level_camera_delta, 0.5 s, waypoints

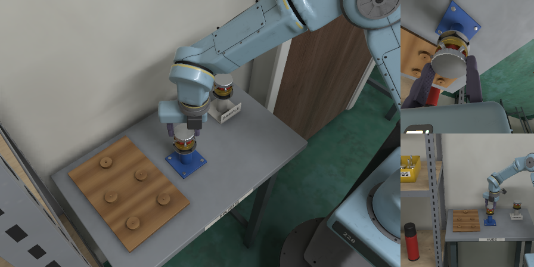R -13 673 506, 0 100 0, 100 0 3, 49. Camera 805, 0 80 59, 100 0 0

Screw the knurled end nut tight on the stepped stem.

R487500478499624500491
